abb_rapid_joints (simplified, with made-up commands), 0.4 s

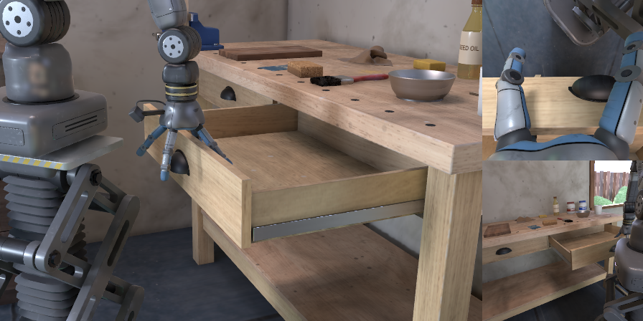R joints 82 35 128 1 17 -83, 61 -295 782, 1 0 -100, 100 -1 1, 126, tips 0 -73 123, 96 0 109, 0 74 122, -95 0 110. Torso joints 182. Camera -922 -812 1132, 89 36 -30, 38 -93 0
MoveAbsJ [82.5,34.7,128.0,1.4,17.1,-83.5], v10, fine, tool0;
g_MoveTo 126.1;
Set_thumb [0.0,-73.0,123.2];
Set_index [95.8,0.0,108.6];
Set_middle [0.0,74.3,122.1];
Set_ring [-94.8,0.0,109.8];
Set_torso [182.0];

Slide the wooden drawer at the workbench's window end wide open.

MoveAbsJ [83.2,34.5,129.3,1.5,16.1,-84.6], v20, fine, tool0;
g_MoveTo 119.2;
Set_thumb [0.0,-72.4,123.3];
Set_index [95.8,0.0,108.5];
Set_middle [0.0,63.2,127.2];
Set_ring [-96.0,0.0,108.6];
